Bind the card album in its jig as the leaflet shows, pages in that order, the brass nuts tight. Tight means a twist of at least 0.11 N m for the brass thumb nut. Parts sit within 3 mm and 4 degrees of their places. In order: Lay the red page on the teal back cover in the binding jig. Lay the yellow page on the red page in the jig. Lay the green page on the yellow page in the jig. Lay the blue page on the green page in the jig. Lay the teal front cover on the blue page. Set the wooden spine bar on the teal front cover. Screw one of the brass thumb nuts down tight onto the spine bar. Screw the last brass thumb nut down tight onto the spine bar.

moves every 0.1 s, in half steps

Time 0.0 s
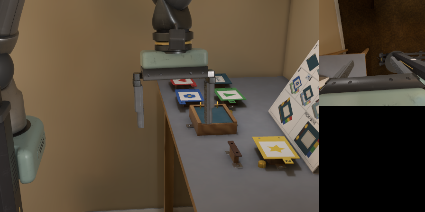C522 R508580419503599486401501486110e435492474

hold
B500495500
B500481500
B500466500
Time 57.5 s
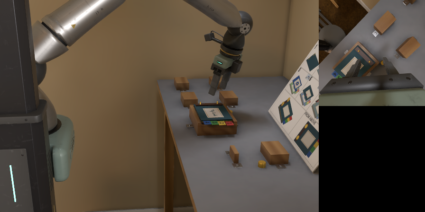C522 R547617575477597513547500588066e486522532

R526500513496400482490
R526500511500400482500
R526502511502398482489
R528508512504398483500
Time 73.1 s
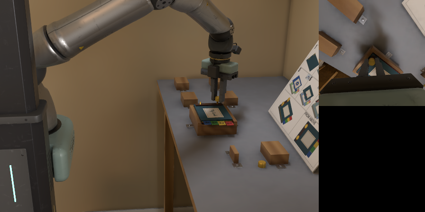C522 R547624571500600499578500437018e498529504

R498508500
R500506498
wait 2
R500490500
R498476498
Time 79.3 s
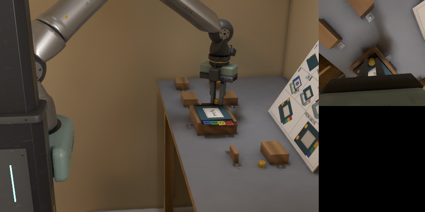C522 R546626571500600500583500444018e471520552

R498504502498608500500e488516528
R498504502500602500500
R498506500500596500512e481526541
R498506500500570500500e475538554
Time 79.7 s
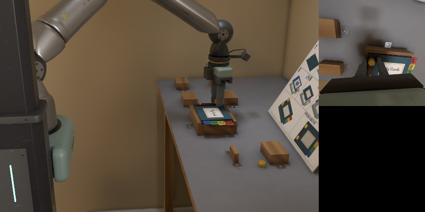C522 R546627571500600500523500403030e468524559

R500502502500538500500e478534545
hold
R500500500500504500500
R500500500
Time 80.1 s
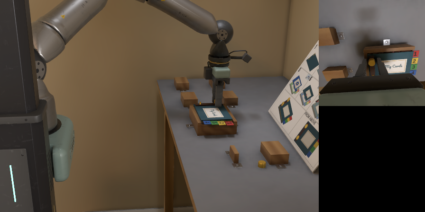C522 R546627571500600500512500401030e465529564

hold
R500500500500498500500
R500500500500466500500
R500500500500422500500
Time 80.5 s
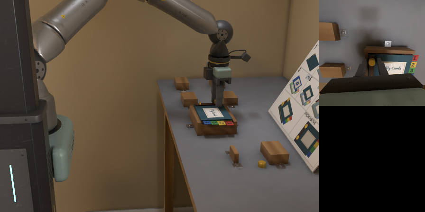C522 R546627571500600500530500405030e465528564

R500498500500400500500
R500498500500394500500
R500500500500392500500
R500502498500392500500
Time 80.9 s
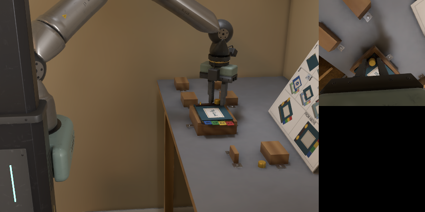C522 R546626571500600500590500457031e468524558

R500502500502392502500
R500502500500392502500
R500502502500392500500
R499502504500392500500
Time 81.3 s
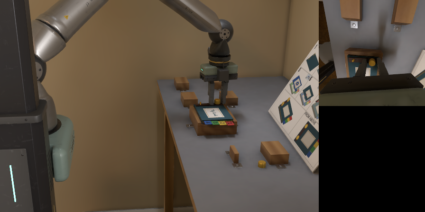C522 R546626571500600500593500537030e472521552

R498502500500392500500
R500502500502392502500
R500502500502392502500
R500502500500394500500
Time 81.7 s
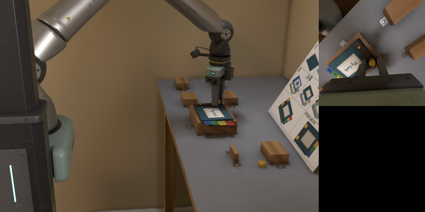C522 R546626571500600500536500593030e475518545

R498502502500394500500
R500500500500392500500
R502498498500392500500
R500500500500392502500
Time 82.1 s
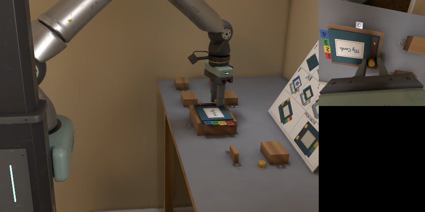C522 R546627571500600500456500590030e478517539

R500500500500392502500
R500500500500394500500
R500500500500394500500
R500500500500392500500
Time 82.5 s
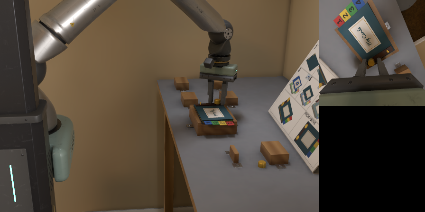C522 R546626571499600500404500529030e482517532

R500500500502392500500
R500500500502392500500
R502500498500394500500
R500500500500394500500
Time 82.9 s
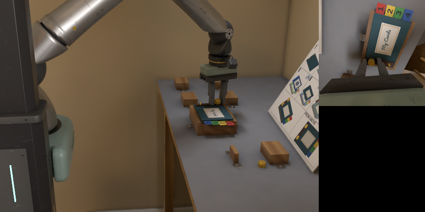C522 R546626571500600500414500449030e486518525

R500500500500392500500
R500500500500392500500
R500500500500394500500
R500500500500394500500e522514465
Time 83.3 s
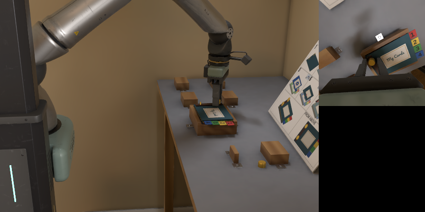C522 R546626571500600500479500402030e489520519

R500500500502392500500
R502500498502392502500
R500500500500394500500
R500502500500394500482e522526465
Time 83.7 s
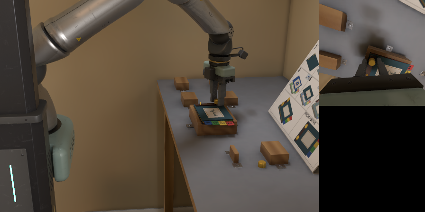C522 R546626571500600500558500418030e494523512

R498502500500422500500e526534456
R502500500500462500500e523532461
R500500502500486500500
hold
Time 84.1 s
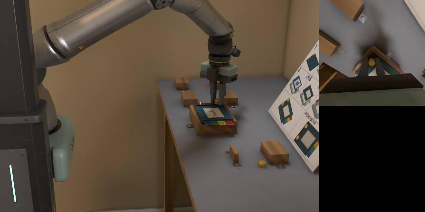C522 R546626571500600500578500438019e498529505

R498500500500500500492
hold
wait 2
R500500502500546500500
R500500502500592500500
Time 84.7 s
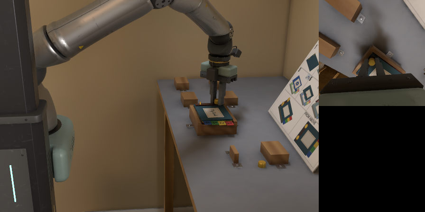C522 R546626571500600500569500427019e497528506

R500500500500606500500e489484520
R500500500500606500500
R500500500500608500500
R500500500500608500500
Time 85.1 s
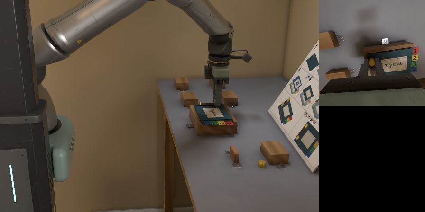C522 R546626571499600500494500400019e494524511

R500500500500608500500
R500500500498608500500
R500500500498608500500
R500500500498608500500
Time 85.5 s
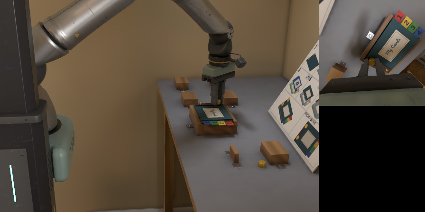C522 R546626571500600500422500437019e490520518

R500500498498608500500e485490524
R500500498500606500500
R498500498500608500500
R498500500498608500500
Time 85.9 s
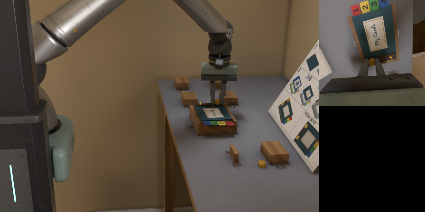C522 R546626571500600500401500514019e487518524

R498502500498606502500
R498502500500608502500
R496502501500608500500
R496502501500606500500
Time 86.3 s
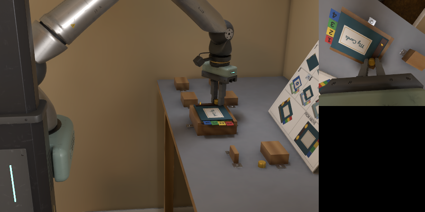C522 R546626571500600500443500582019e483517531

R496502501500606502500e485500526
R496502503498608502500
R496502503498608502500
R496502503500606500500
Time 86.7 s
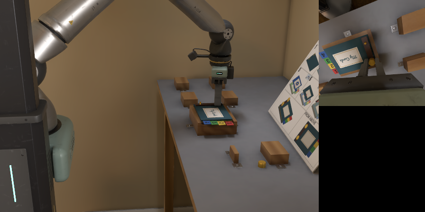C522 R546626571500600500522500598019e479517538

R496502501500608500500
R496502501500608500500e485504526
R496502501500606502500
R496502501500606502500
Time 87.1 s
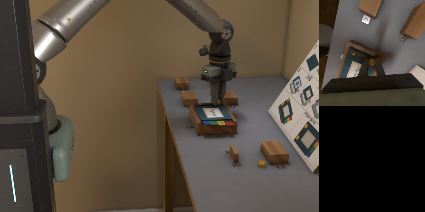C522 R546626571500600500586500551019e476518544

R496502503498608500500
R496502503498608500500
R496502503500606500500
R498502502500606500500
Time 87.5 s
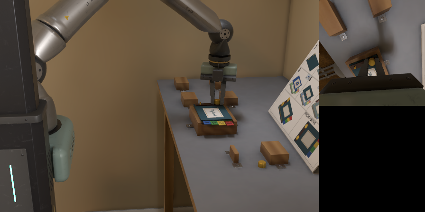C522 R546626571500600500596500471019e472520551

R498502502500608502500
R498502502500608500500e489514526
R498502502498608500500
R498504500498602502511e482530543
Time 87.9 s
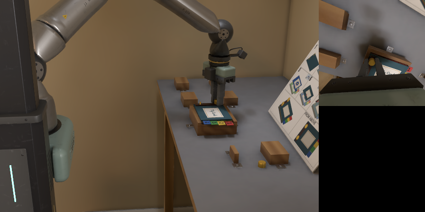C522 R546626571500600500543500410019e468523557

R498504500500566500500e478532545
R500502500500530500500e482528535
R500500500500510500500
hold
